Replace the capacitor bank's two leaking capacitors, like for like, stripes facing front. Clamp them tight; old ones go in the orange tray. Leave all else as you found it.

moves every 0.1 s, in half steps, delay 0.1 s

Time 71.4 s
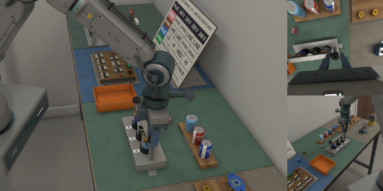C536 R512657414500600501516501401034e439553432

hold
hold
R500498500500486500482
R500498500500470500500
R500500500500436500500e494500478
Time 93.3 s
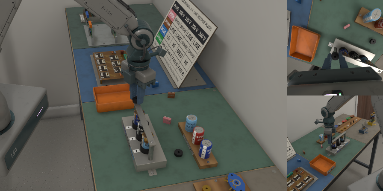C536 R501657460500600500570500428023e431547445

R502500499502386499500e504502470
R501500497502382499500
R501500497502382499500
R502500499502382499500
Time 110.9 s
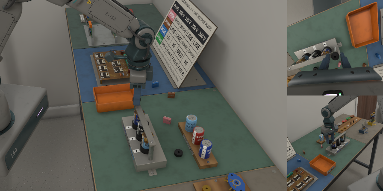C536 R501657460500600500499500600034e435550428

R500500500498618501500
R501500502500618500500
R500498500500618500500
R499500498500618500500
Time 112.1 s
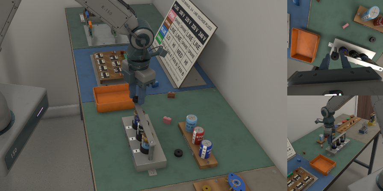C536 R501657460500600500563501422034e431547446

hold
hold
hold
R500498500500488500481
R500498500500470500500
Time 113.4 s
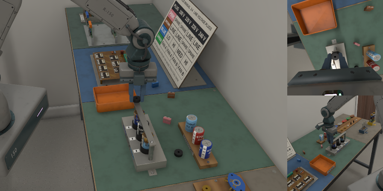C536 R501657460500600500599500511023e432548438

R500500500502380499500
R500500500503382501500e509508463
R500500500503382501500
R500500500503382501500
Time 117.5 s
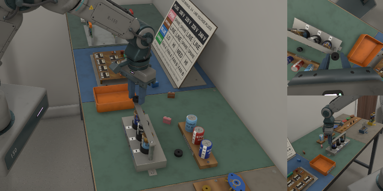C536 R501657460500600500436500577034e437553420

R500500500498608501500
R500500500500608500500
R500498500500608500500
R499500498500610500500
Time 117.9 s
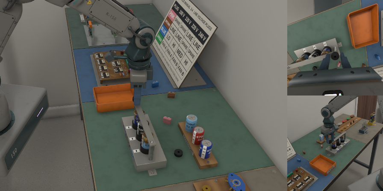C536 R501657460500600500506500600034e435551427

R500500500500610500500
R500500500500608500500e496494525
R500500500498600501500
R499500498498566501500
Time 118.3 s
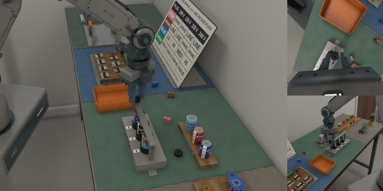C536 R501657460500600500573500568034e433549434

R500500500500528500500
hold
hold
hold
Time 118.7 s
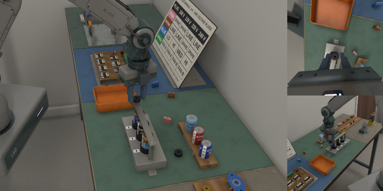C536 R501657460500600500586500552034e433548436

R500500500500488500481
R500500500500470500500
R500500500500438500500
R500500500500410500500
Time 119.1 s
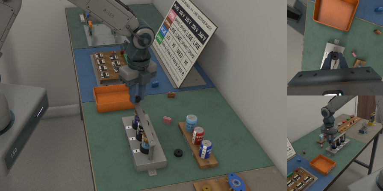C536 R501657460500600500581500559023e433548435

R500500500500394500500
R500498500500392500500e507510464
R500498500502392499500
R500498500502390499500
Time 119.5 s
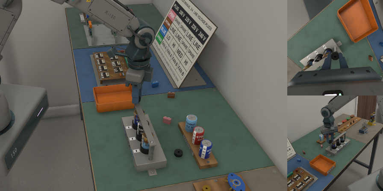C536 R501657460500600500517500599023e434550430

R500498500500390500500
R500498500500390500500
R499498498500392500500e509516460
R499498498502392499500
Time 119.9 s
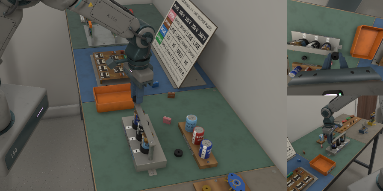C536 R501657460500600500452500587023e436552423

R499498498503392501500
R499498498501390502500
R499498498500390500500
R499496498500392500500e515528457
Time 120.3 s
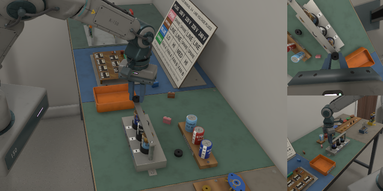C536 R501657460500600500402500520023e438556415

R499496498500392500500
R500496500500390500500
R500496500500390500500
R500496500500392500500e516536459
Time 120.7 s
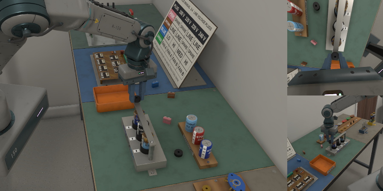C536 R501657460500600500415500447023e441562407

R500496500500392500500
R500500500501398502500
R500500500501432502500
hold
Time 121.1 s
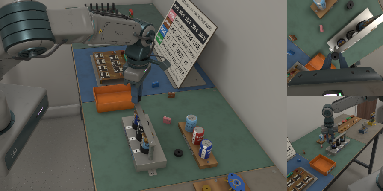C536 R501656460500600500471500404023e444569399

hold
hold
R505484497500506500500
R514470492500518500500
R538472483500548500500
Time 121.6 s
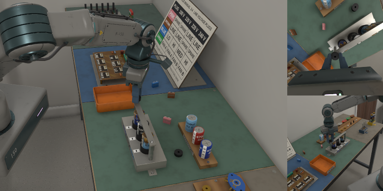C536 R501655459500600500475500403023e444570399

R562488471500578500500e511498519
R577498465500596500500e521506525
R579502464500600500500e527510526
R575506466497600499500e529510530
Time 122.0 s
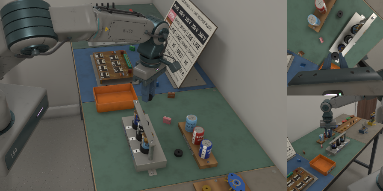C536 R512652454499600501434500425023e446569402

R570514469497600499500
R557530474499600498500
R542546481499600498500
R525568488500600500500
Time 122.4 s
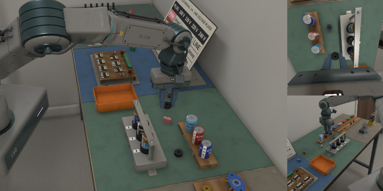C536 R526655448500600500401500486023e452572408

R513584495500598500500e524522518
R503590498500594500500e523522517
R499582498498586501500e523520519
R498566501500570500500e519516517
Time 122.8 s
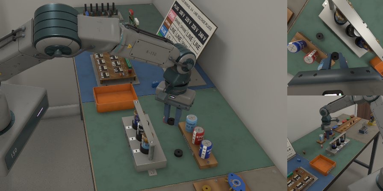C536 R529668446500600500411500545023e457576412

R498550501500550500500
R500532500500526500500
R500522500
hold
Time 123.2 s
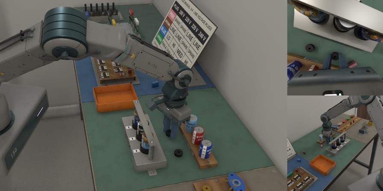C536 R529681446500600500439499579023e460579415

hold
R500502500500500500500
hold
hold
R500502500500500500517
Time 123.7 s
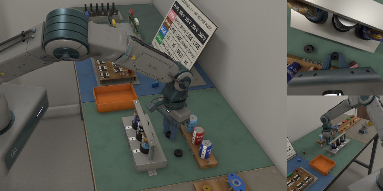C536 R529683446500600500440500580023e461579415

hold
hold
hold
R500486500500508500500
R500466500500522500500
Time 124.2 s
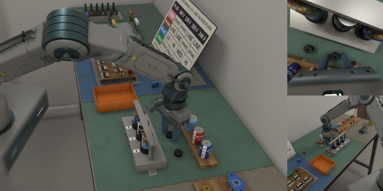C536 R529683446500600500440500580040e461579415

R500438500500542500500
R499412498500560500500
R497396499500572500500
R492390498498580501500
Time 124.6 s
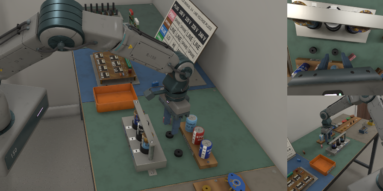C536 R529674446500600500457500590040e457573418

R481404495498586501500e455446521
R467430491500594500500
R454458487500598500500
R445476485500600500500
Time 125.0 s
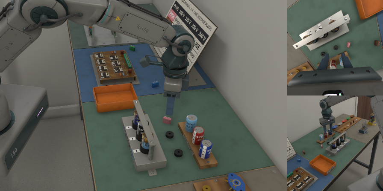C536 R527654446500600500513500599040e447561423

R441490485500598500500
R436498481501598502500
R442504483501592502500
R454510487499580503500
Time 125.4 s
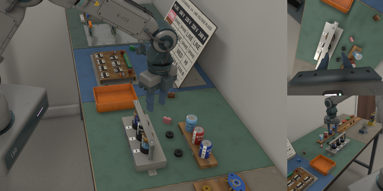C536 R514650442501600500579499561040e436552428

R467524491498556501500
R479538496e501502497
R486546496500506500500e513508490
R496542498
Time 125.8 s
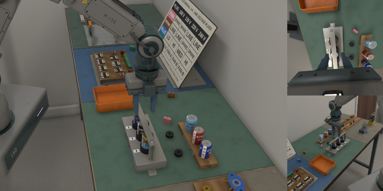C536 R506654440500600500597500525040e433549430

R499530498
R500514500
R500504500
hold
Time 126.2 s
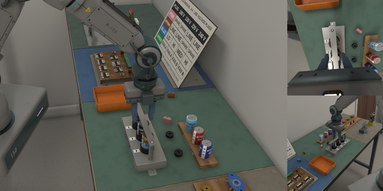C536 R506661440500600500597500525040e435550429

hold
R500500500500500500470
hold
hold
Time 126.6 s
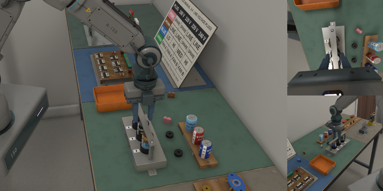C536 R506661440500600500597500525019e435551429

hold
R500492500
R499482498
R495468499
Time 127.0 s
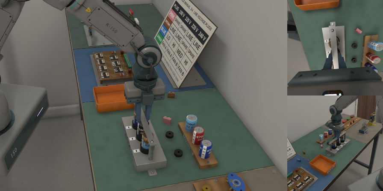C536 R506660440500600500597500525017e435550429

R489460497
R466462492
R430478482
R405498474
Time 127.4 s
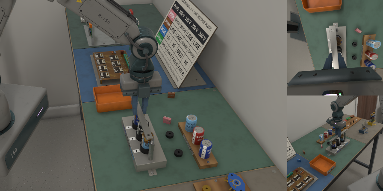C536 R501653439500600500597500525017e430547430

R396516472
R413544476
R439576486
R468596493
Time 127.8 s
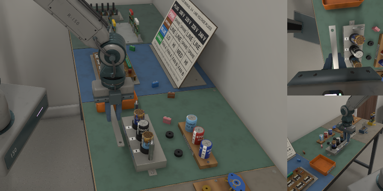C536 R482658434501600500597499525017e417541431

R489600497
R497586499
R500566500e551530485
R500546500
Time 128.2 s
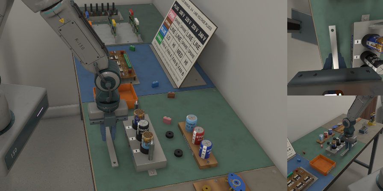C536 R480676434500600500597500525017e428546428

R500530500
R500516500
hold
hold
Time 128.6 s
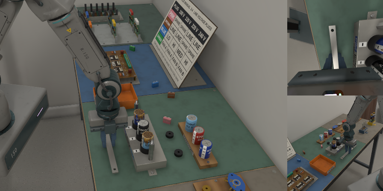C536 R480683434500600500597500525017e434550427

hold
R500500500
R500500500500500500529
hold
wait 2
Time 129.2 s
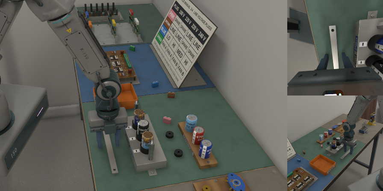C536 R480683434500600500597500525046e434550427

R500496500
R500476500
R500450500
R500420500
R502400499
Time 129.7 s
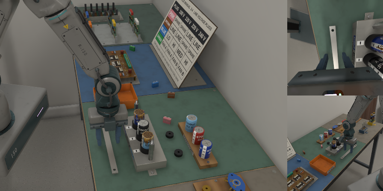C536 R480678434500600500597500525046e430548427

R510388497
R524394493
R556420484
R585452472
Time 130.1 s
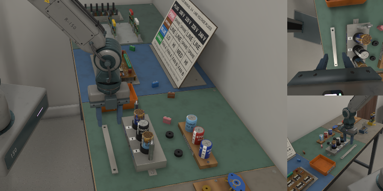C536 R482657433501600500597499525046e416541431

R606480465
R606498465e578542463
R590522472
R566542478
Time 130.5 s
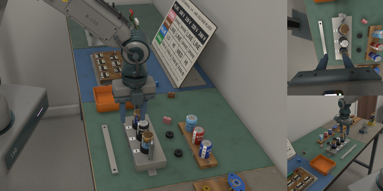C536 R501651427500600500597500525046e426546426

R537560488
R514566497
R502560499
R499546498
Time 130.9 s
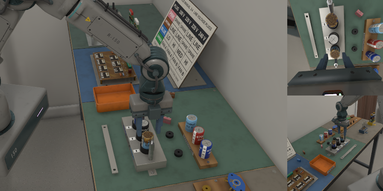C536 R510659424500600500597500525046e437553422

R500524500
hold
hold
hold
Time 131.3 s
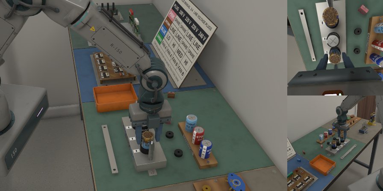C536 R510667424500600500597500525046e440555422

R500500500500500500474
hold
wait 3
R500492500
R500482500
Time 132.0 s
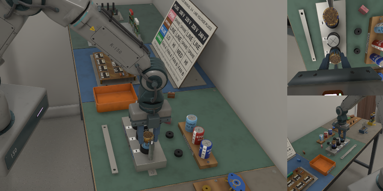C536 R510667424500600500597500525034e440555422

R500470500
R500454500
R500430500
R498424501
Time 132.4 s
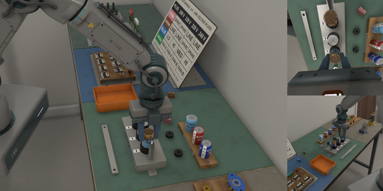C536 R510664424500600500597500525034e438554422

R493418516503494501500
R484426532504486502500
R478450550506476503500
R475476561509470504500
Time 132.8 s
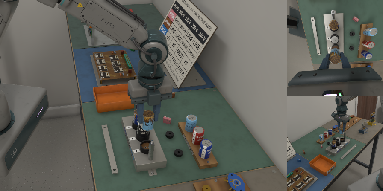C536 R509649426500600501596499527034e430548425

R470494568510466506500e488494500
R467498572510464506500
R466500570510464506500
R467500572511464507500
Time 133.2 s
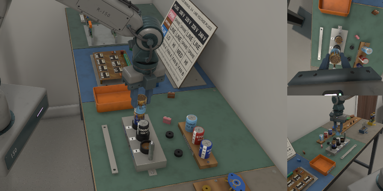C536 R504644438496600506588500547034e427546426

R465500573509464508500
R465500573509464508500
R464498571508466507500
R464498571508466509500
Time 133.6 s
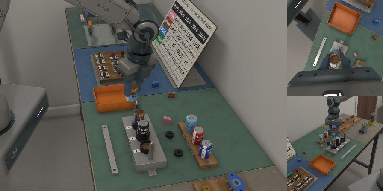C536 R497644453489599511573500568034e427546428

R466498570508466509500
R466498570508464509500
R465498568506464510500
R465498568506464510500
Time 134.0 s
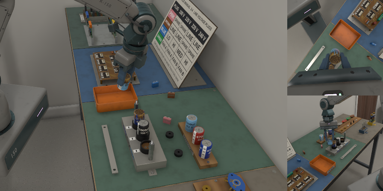C536 R490644467481597513555500584034e429547431

R467500567504464511500
R466504565503466510500
R469514559503466510500e537522513
R473528550503470510500
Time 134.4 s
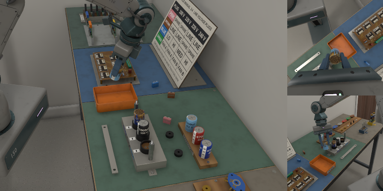C536 R482644483470595509529500596034e434549435

R483552535502480508500
R490568522
R494564510
R497546502
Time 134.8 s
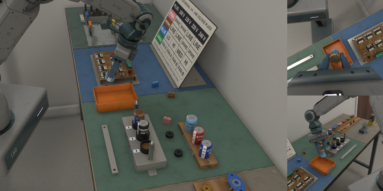C536 R478653491463593505514500599034e443555437

R500524500
hold
hold
hold
